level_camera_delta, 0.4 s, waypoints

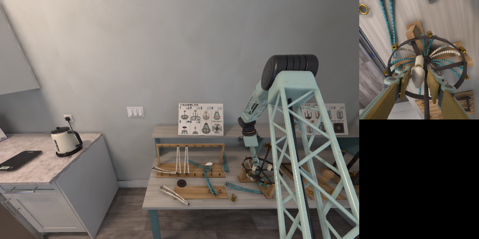R 589 679 706, 34 92 -17, 45 0 89, 42. Base. Camera 881, 0 42 91, 100 0 0

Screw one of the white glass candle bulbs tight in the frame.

R500498495500420501500
